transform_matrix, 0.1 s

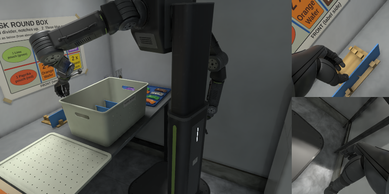R -40 -269 573, -21 0 -98, 98 0 -21, 81, tips 13 -10 103, 18 89 104, 3 90 105, -11 90 102, -24 88 86. L 504 318 879, -9 -2 -100, -99 -9 9, 16, tips 13 -25 105, 18 -54 106, 3 -53 105, -11 -54 103, -23 -55 92. Base. Camera -558 743 1317, 64 -65 -41, -72 -69 -3
right matrix: 0.002 0.978 -0.209 -0.040 1.000 -0.001 0.002 -0.269 0.002 -0.209 -0.978 0.573; gripper: 0.081; thumb: 0.013 -0.010 0.103; index: 0.018 0.089 0.104; middle: 0.003 0.090 0.105; ring: -0.011 0.090 0.102; little: -0.024 0.088 0.086
left matrix: 0.088 -0.992 -0.086 0.504 -0.996 -0.087 -0.018 0.318 0.010 0.087 -0.996 0.879; gripper: 0.016; thumb: 0.013 -0.025 0.105; index: 0.018 -0.054 0.106; middle: 0.003 -0.053 0.105; ring: -0.011 -0.054 0.103; little: -0.023 -0.055 0.092
base: 0.000 0.000 0.000

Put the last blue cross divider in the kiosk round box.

right matrix: 0.002 0.978 -0.210 -0.040 1.000 -0.001 0.003 -0.269 0.003 -0.210 -0.978 0.572
left matrix: 0.209 -0.975 -0.082 0.515 -0.978 -0.208 -0.017 0.326 0.000 0.084 -0.996 0.856; middle: 0.004 -0.054 0.105; ring: -0.011 -0.054 0.102; little: -0.023 -0.056 0.092
